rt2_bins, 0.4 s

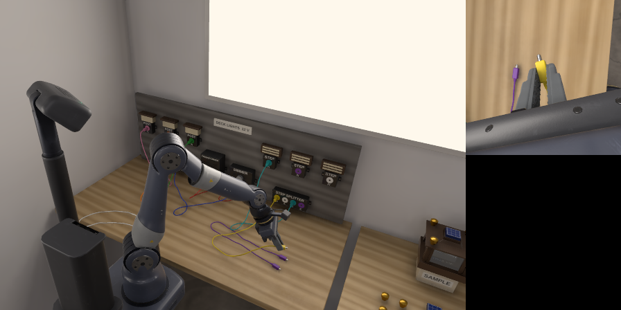R 353 -373 155, 15 -46 -88, -95 -30 -1, 12. Base. Camera -566 -613 1037, 79 38 -49, 45 -89 4

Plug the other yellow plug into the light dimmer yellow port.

0 194 186 144 127 129 197 255 128 128 128
